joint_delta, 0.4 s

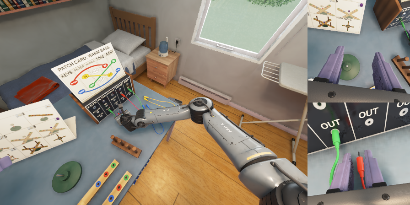R joints 69 21 -98 82 -12 -47 -79, 677 -8 32, 81 19 -55, 23 -97 0, 22. L joints 137 76 -103 133 -81 0 -39, 459 329 355, 64 -8 -77, -12 -99 0, 50. Torso joints 683. Base. Camera 224 -36 687, 51 -29 -81, -49 -87 0

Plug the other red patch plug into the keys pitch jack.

R496495493489511505497500 B500500500
